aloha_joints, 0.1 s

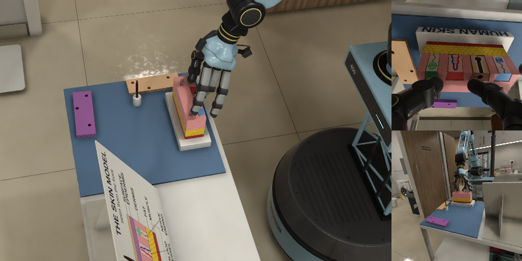R joints 26 15 25 123 -5 20 -91, 678 -21 965, 40 5 -91, -4 100 4, 34, tips 0 -31 176, 30 95 176, 0 26 178, -30 95 176. Torso joints 408. Camera 1026 1064 2237, -19 -58 -79, -97 22 7
[0.453, 0.259, 0.432, 2.143, -0.089, 0.353, -1.581, 0.22, 0.000, -0.031, 0.176, 0.030, 0.095, 0.176, 0.000, 0.026, 0.178, -0.030, 0.095, 0.176, 0.408]

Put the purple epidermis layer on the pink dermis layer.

[0.466, 0.243, 0.445, 2.117, -0.073, 0.396, -1.594, 0.25, 0.000, -0.032, 0.176, 0.030, 0.111, 0.168, 0.000, 0.028, 0.178, -0.030, 0.114, 0.165, 0.408]
